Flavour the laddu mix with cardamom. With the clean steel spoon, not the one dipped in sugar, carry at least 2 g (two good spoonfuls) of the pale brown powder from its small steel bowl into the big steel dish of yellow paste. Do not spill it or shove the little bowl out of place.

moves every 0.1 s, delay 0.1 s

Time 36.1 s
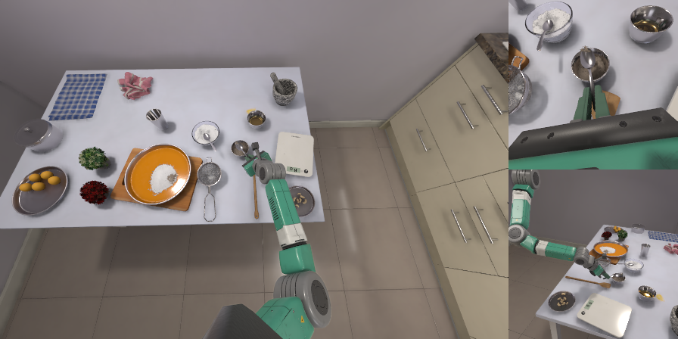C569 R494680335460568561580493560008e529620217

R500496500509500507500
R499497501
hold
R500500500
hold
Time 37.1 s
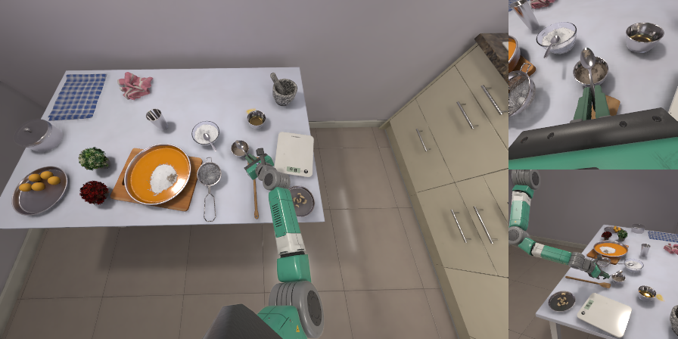C569 R494679335455558568581494559008e526624211

R490482494497494497500e514488503
R485477492496490496500
R482480490495487496500
R477487488495485496500
R467492487496481495500
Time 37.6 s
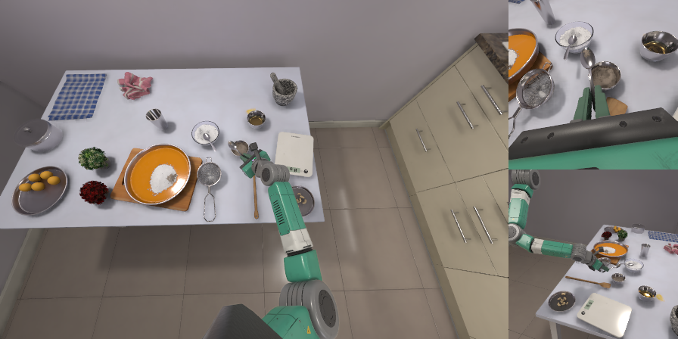C569 R487670331449564557571493571008e532619213

R459494484497477495500e507486522
R453494483497475495500
R451495483497474494500
R449494484497474493500
R449493486497475491500e493482542
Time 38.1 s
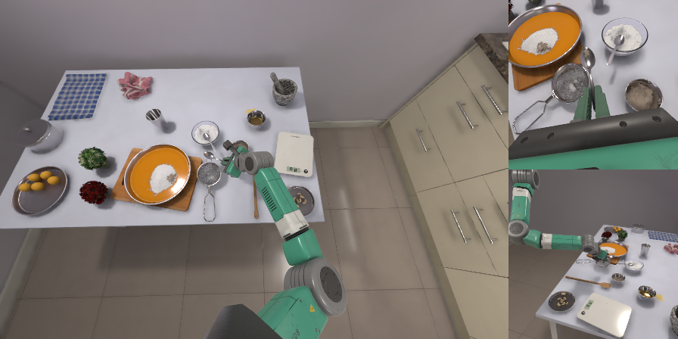C569 R466667323438572530536492593008e534612224

R453493488497478488500e492478546
R456494490497480485500e488475548
R458495490498482480500e482472552
R459494491499484476500
R462494492501487474500
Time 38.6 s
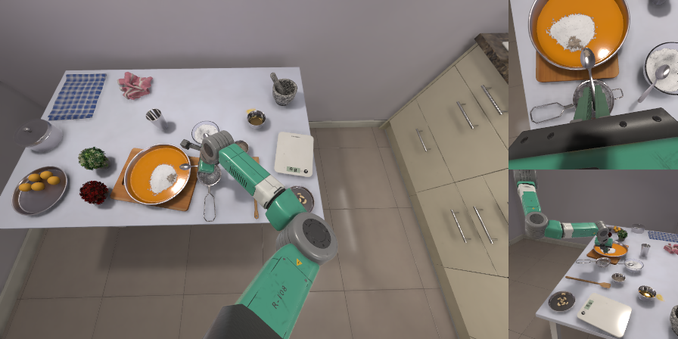C569 R443664317454588506498493600008e528601247

R466493494502489473500
R473491496503492471500
R476488497504495470500e445467545
R477488497504496469500e436469540
R476488496505497467500e424473534
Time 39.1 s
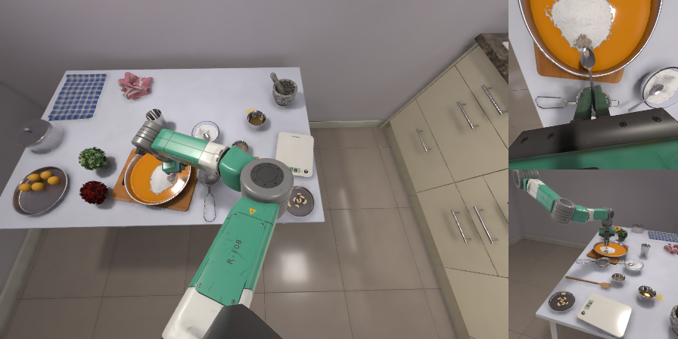C569 R428660314501600506480494598008e507586272

R473488496506498465500e412480526
R473489495506499465500e409487514
R472492494506499465500e404496502
R472494494506500466500e405503489
R474497494506500468500e411509478
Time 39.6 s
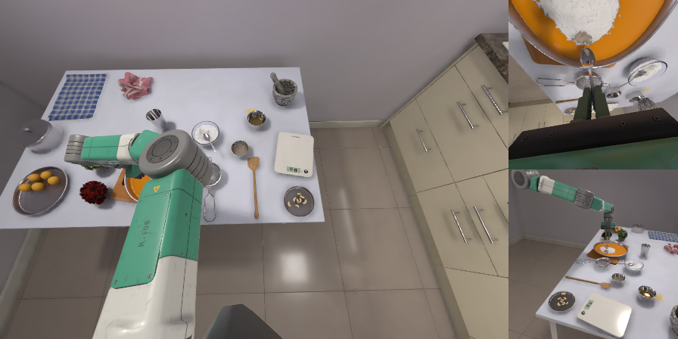C569 R415654313556581516475498597008e465577282

R478499495505500473500e423513472
R486501496503500481500
R492502497502500488500
R498502499
hold
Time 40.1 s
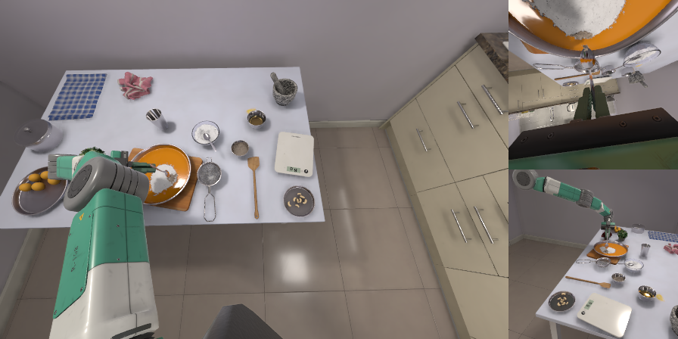C569 R406654310581555521475500597008e431582271

R500501501500500500500
hold
hold
R501500500
hold
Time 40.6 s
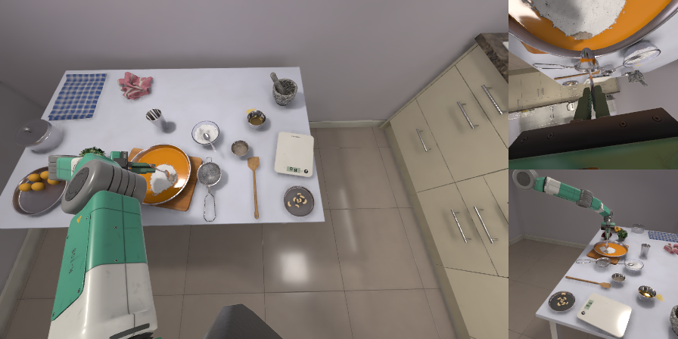C569 R406654311581555521475500597008e430582270

hold
hold
hold
hold
hold
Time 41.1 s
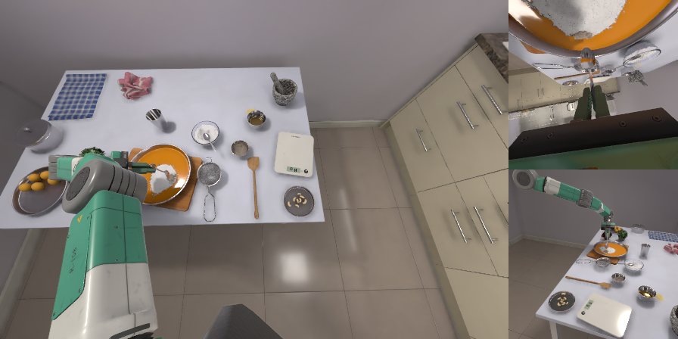C569 R406654311581555521475500597008e430582270

hold
hold
hold
hold
hold
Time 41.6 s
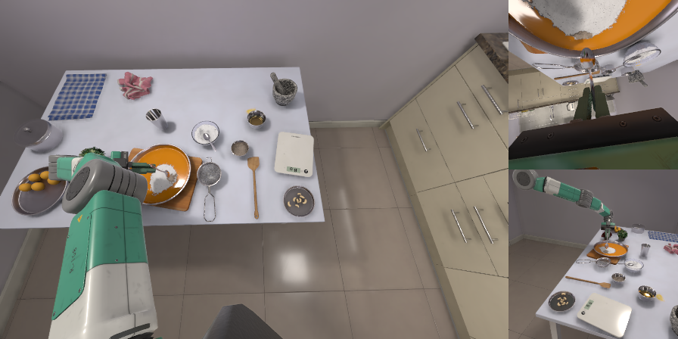C569 R406654311581555521475500597008e430582270

hold
hold
hold
hold
hold
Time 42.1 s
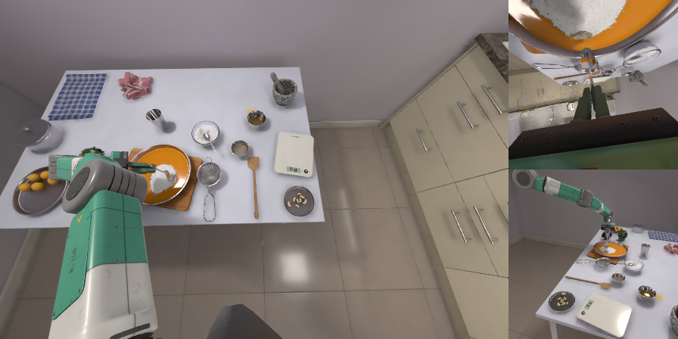C569 R406654311581555521475500597008e430582270

hold
R504497502
R510494504500500501500
R521489509499500503500e527485518
R531485513499500504500e538475523
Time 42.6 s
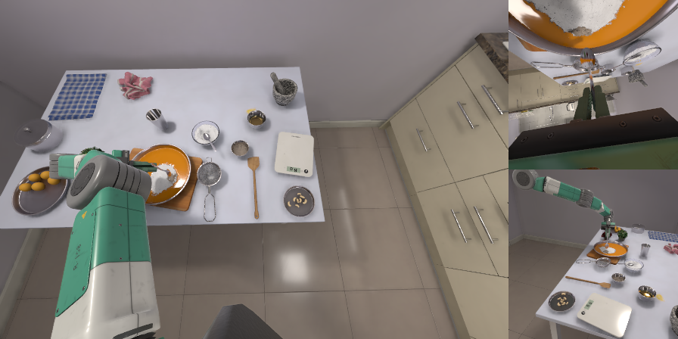C569 R409652312580556521475500597008e433581272

R542484518499501505500e548472524
R549486520499501506500e554476522
R558491524498501507500e562480518
R563497527498501507500e564484512
R568499528498502507500e566486506
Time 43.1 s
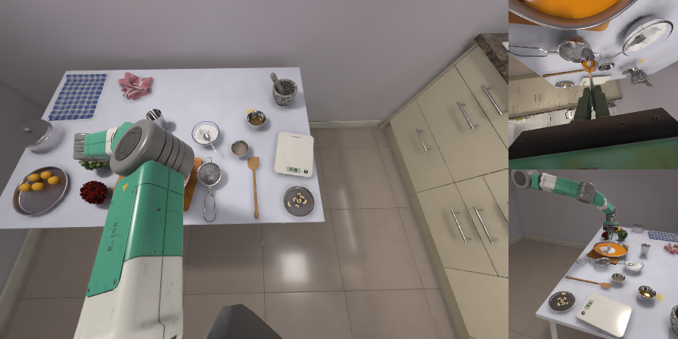C569 R432646322574564519475500597008e457570283

R570500529498502508500e563486502
R570500530499502508500e560487497
R570500530499502507500e558493492
R564500527499501506500
R557501524499501505500
